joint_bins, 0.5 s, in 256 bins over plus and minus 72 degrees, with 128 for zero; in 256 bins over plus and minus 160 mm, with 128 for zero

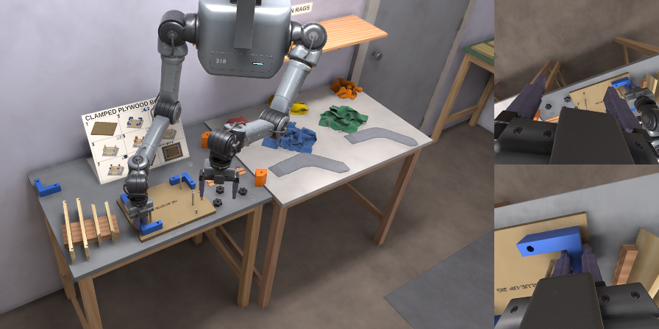R joints -1 3 15 81 -21 -80 -27, 406 -341 43, 0 0 -100, 54 -84 0, 19. L joints 35 -18 -28 77 6 -115 27, 532 -54 353, 1 0 -100, 0 -100 0, 94. Torso joints 687. Base. Camera 1651 -55 1420, -76 6 -64, 0 100 8

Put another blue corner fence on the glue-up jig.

128 128 127 128 128 128 128 94 128 128 128 128 128 128 128 255 128 128 128 128
